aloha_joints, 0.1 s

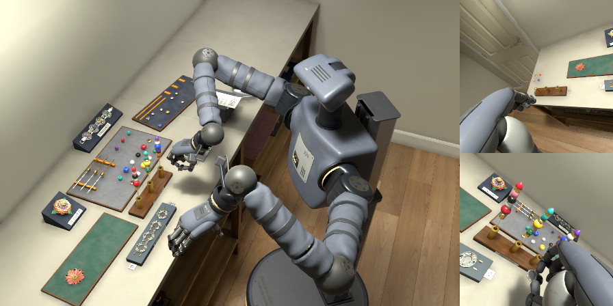R joints 110 37 -108 124 69 -100 125, 478 -175 142, 3 -3 -100, 75 -66 4, 5, tips 18 34 106, 18 64 108, 6 45 64, -10 42 58, -22 41 52. L joints 110 57 -68 98 82 -98 39, 531 301 374, 0 0 -100, -100 0 0, 96, tips 15 12 123, 21 -106 124, 4 -106 125, -13 -107 122, -28 -104 102. Torso joints 660. Base. Camera 676 1073 1420, -20 -69 -69, -96 27 1
[1.918, 0.996, -1.192, 1.712, 1.428, -1.717, 0.675, 1.00, 0.015, 0.012, 0.123, 0.021, -0.106, 0.124, 0.004, -0.106, 0.125, -0.013, -0.107, 0.122, -0.028, -0.104, 0.102, 1.920, 0.653, -1.879, 2.169, 1.196, -1.751, 2.189, 0.05, 0.018, 0.034, 0.106, 0.018, 0.064, 0.108, 0.006, 0.045, 0.064, -0.010, 0.042, 0.058, -0.022, 0.041, 0.052, 0.660, 0.000, 0.000, 0.000]

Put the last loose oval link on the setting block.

[1.918, 0.996, -1.192, 1.711, 1.428, -1.717, 0.675, 1.00, 0.015, 0.012, 0.123, 0.021, -0.106, 0.124, 0.004, -0.106, 0.125, -0.013, -0.107, 0.122, -0.028, -0.104, 0.102, 1.851, 0.512, -1.873, 2.017, 1.165, -1.722, 2.188, 0.00, 0.018, 0.036, 0.105, 0.019, 0.061, 0.107, 0.006, 0.044, 0.065, -0.010, 0.041, 0.058, -0.021, 0.041, 0.053, 0.660, 0.000, 0.000, 0.000]
